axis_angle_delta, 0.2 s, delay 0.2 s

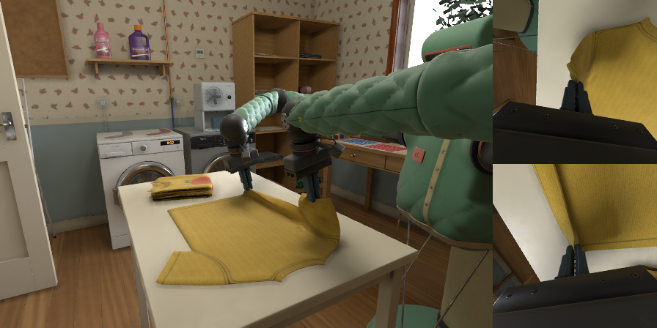R 699 -117 42, -21 -10 -97, 89 39 -23, 4. L 552 132 92, -21 -10 -97, 89 39 -23, 4. Camera 767 789 343, -7 -97 -24, -100 7 -2

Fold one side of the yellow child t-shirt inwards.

right position: 1.7 0.7 0.5; rotation: -0.42 0.91 -0.01 5.4; gripper: 0.0
left position: 4.4 1.9 1.0; rotation: -0.34 0.94 0.00 5.0; gripper: 0.0
